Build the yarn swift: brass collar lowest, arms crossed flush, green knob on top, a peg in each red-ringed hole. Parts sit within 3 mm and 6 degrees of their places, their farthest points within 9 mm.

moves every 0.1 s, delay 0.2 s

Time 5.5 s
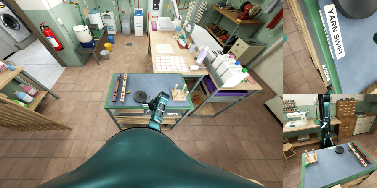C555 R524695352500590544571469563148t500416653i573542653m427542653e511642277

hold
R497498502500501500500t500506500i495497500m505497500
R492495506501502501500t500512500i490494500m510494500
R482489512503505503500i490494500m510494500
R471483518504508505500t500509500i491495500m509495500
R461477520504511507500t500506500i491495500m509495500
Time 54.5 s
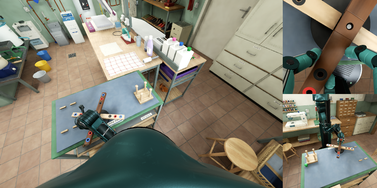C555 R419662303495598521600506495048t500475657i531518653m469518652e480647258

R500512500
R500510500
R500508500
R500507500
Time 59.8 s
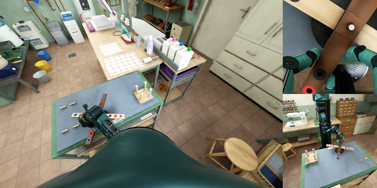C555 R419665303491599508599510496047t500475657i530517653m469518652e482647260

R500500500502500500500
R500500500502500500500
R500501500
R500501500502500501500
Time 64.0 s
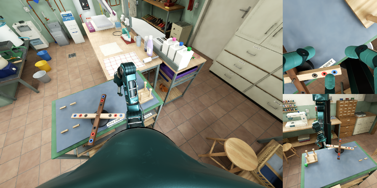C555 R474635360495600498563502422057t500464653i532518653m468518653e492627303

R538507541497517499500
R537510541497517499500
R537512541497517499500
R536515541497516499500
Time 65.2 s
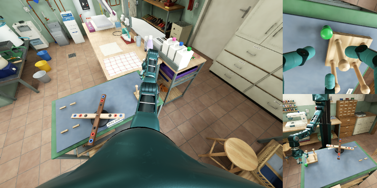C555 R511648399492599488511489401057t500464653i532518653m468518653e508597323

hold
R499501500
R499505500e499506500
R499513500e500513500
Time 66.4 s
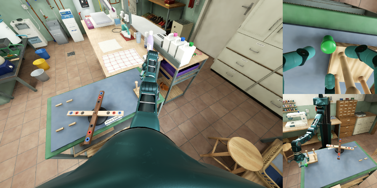C555 R511650399492599489511489401057t500464653i532518653m468518653e508599323

R500500500
hold
hold
hold
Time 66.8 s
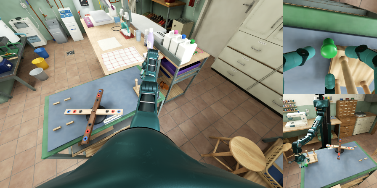C555 R511648399492599489511490401057t500464653i532518653m468518653e508597323

R500508500t500501500i499499500m501500500
R500516500t500505499i494497499m506497499
R500520500t500503500i498499500m502499500
R500518500t500504499i496498499m504498499
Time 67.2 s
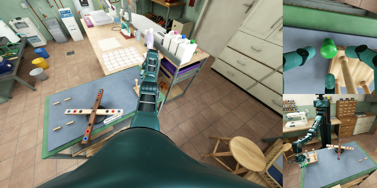C555 R511651399492599489511489401054t500465653i531518653m469518652e508598323

R500511500t500508498i490494497m510494497
Rt500502499i497498499m503498499
Rt500498501i502501501m498501501
Ri505503502m495503502
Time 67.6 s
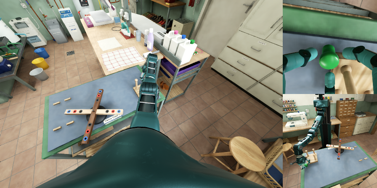C555 R511656399492599488511489401040t500471651i524514651m476514651e508598323

Rt500500501i500500501m500500501
Rt500504500i497498500m503498500
Rt500505500i496498500m504498500
Rt500505500i496498500m504498500
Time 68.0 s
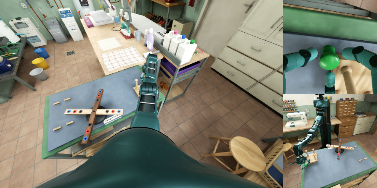C555 R511656399492599489511489401045t500469652i527515652m474515652e508599323

Rt500505500i496498500m504498500
Rt500505500i496498500m504498500
Rt500505500i496498500m504498500
Rt500505500i496498500m504498500
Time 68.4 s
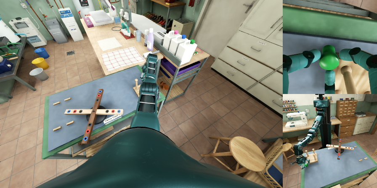C555 R511656399492599489511489401033t500476652i521512652m479512652e508599323

Rt500499500i496498500m499500500
Rt500505498i494497497m506496497
Rt500510495i488493493m513492493
Ri489493494
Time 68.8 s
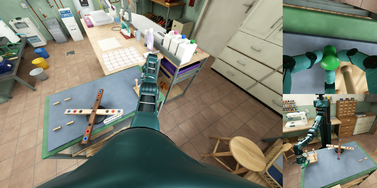C555 R511656399492599489511490401029t500478652i519511652m480512652e508599323

hold
R500496500m512493495
R500493500
R500490500
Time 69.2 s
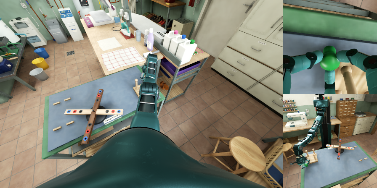C555 R511655399492599489511490401028t500478652i519511652m480511652e508599323

R500490500
R500493500
hold
hold
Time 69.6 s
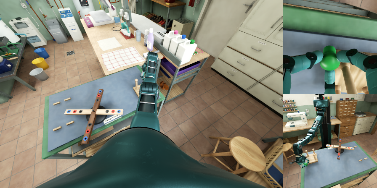C555 R511652399492599489511490401028t500478652i519511652m480511652e508598323

hold
R500498500
R500493500e500492500
R500485500e500483500
R500478500e500476500
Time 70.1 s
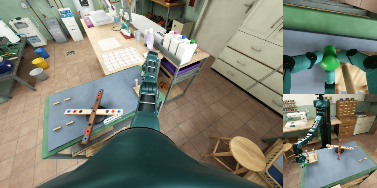C555 R511652399492599489511489401028t500478652i519511652m480511652e508599323

R499474500e500475500
R500470500e500475501
R500472500e500477501
R500477500e500478500
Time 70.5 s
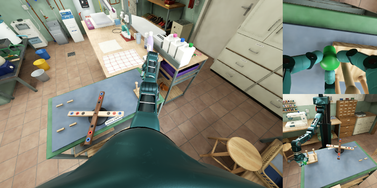C555 R511651399492599489511490401028t500478652i519511652m480511652e508598323

R500479499e500478500
R500478499e500477500
R500477500e500477500
R500479500e500478500
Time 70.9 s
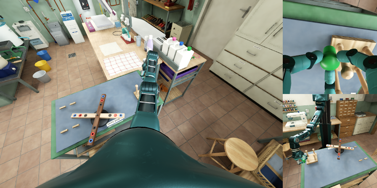C555 R511651399492599489511489401028t500478652i519511652m480511652e508599323

R500480500e500478500
R500484500e500478500
R500491500e500486500
Rm512492494
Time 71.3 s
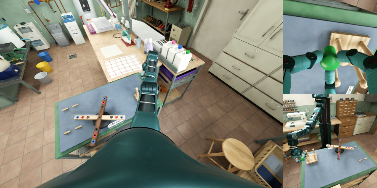C555 R511652399492599489511489401028t500478652i519511652m480511652e508599323

Rm512492494
Rm512492494
Rm511492494
Rm511492494
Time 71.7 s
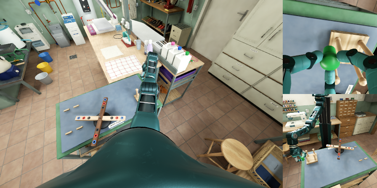C555 R511653399492599489511489401027t500478652i519511652m480511652e508598323

R497498497500499500500m511492494
R492497492500497500500m511492495
R482496484500494500500m511492495
R471495474500490500500m511492495
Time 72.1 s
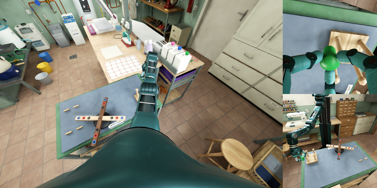C555 R509652397493599489514490401027t500478652i519511652m480511652e507600322

R463494466500487500500t500510496i489494495m512491494
R459493461499485500500t500511495i487493494m514490493
R457494460499484500500t500513495i485492493m516489492
R456496460499484500500t500514494i484491492m516489491
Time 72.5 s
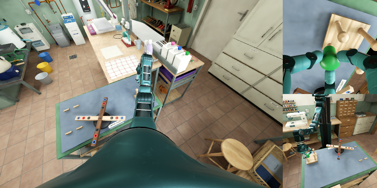C555 R496650385495599488529490405027t500479652i519511652m480511652e501615314

R456498460499484500500m516489491
R456499459499484501500m516489491
R456501459499484501500m516489491
R456502459499484500500m516489491
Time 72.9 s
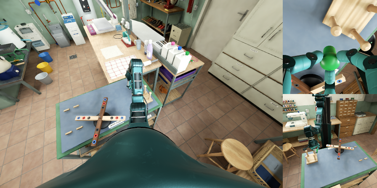C555 R476649366498599487552490415027t500479652i518511652m481511652e493625305

R456503460499484500500m516489491
R456504460499484500500m516488491
R456505460499484500500i484492492m516488492
R456505460499484500500m516488492
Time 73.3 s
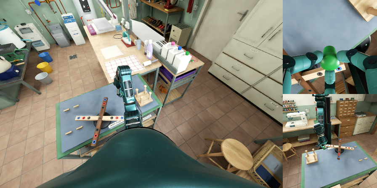C555 R460650352501599487568490427027t500479652i518511652m481511652e484631297

R457505460499484501500m516488491
R457505459500484501500m516488491
R457505460500484500500m516488491
R457506460499484500500i484492492m516488491
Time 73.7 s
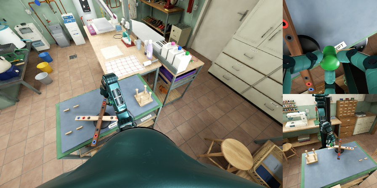C555 R442652336504599487583490445027t500479652i518511652m481511652e476635288

R459507462499485501500i484492492m516488491
R462508464500486501500i484492492m516488491
R471509472500489500500i484492492m516488491
R482511484500493500500i484492492m516488491
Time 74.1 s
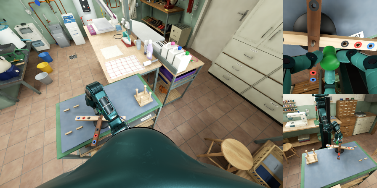C555 R425655320507599488593489464027t500479652i518511652m481511652e469637280

R493509494499497501500i484492492m516488491
R498505498499499501500i484492492m516488491
Ri484492492m516488491
Ri484492492m516488491
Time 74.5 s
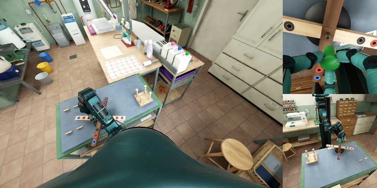C555 R420658316507599488595489471027t500479652i518511652m481511652e468637278

Ri484492492m516488491
R500501502i484492492m516488491
R499505505501500501500i484492492m516488491
R498510508i484492492m516488491
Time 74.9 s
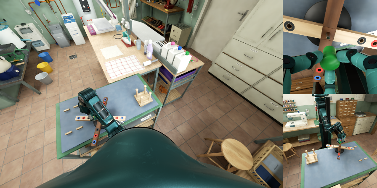C555 R420658316507599488595490471027t500479652i518511652m481511652e468637278

R498514510501500502500i484492492m516488491
R498514508i484492492m516488491
R499512503501500501500i484492492m516488491
R499509501i484492492m516488491
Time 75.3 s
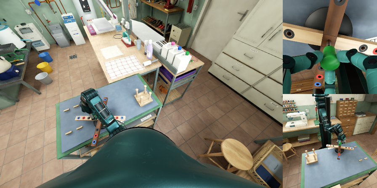C555 R419663319505599489595492471027t500479652i518511652m481511652e469638277

R500507500i484492492m516488491
R500505500i484492492m516488491
Ri484492492m516488491
Ri484492492m516488491
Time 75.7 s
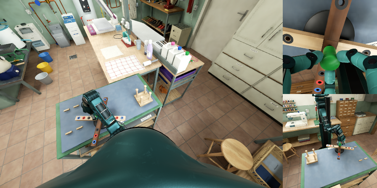C555 R418666320505599490595493471027t500479652i518511652m481511652e470639277

Ri484492492m515488491
Ri484492492m515488491
R501505499t499520490i476487486m524483485
R501509499t499522488i474486484m526482483
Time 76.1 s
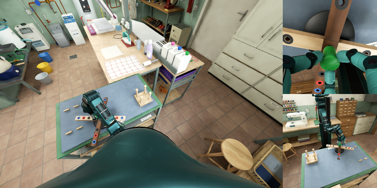C555 R418666320505599490595493471027t500479652i518511651m481511651e470639277

R500513499t499522488i474486483m526482483
R500516500i474486484m526482483
R501517500500500499500t499522489i474486484m526482483
R501517500i474486484m526482483
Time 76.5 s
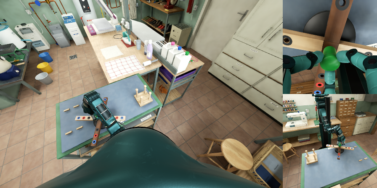C555 R418669320505599490595493470026t500480651i518510651m481511651e470639276

R500514499t499522489i474486484m526482483
hold
hold
R500507500
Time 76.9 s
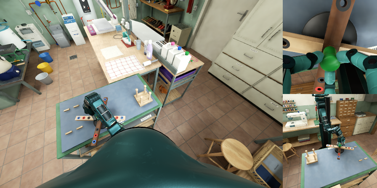C555 R417671321504600491595494470026t500480651i518510651m481511651e470640276

R500503500
R500499500
R501496500
R501496500
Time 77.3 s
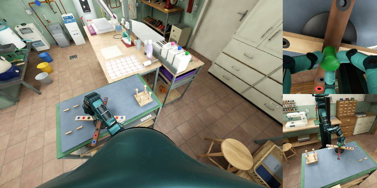C555 R419670320505599490595492470026t500479652i518510651m481511651e471640275

Rt500520490i476486485m525486485
Rt500522489i474485483m528484483
hold
R501499499
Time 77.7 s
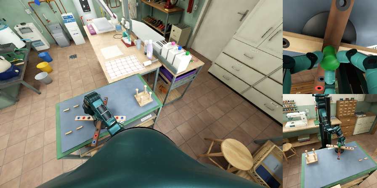C555 R419670320505599490595492470026t500479652i518510651m481511652e472640275

Rt500522488
hold
hold
R501500500500500500500
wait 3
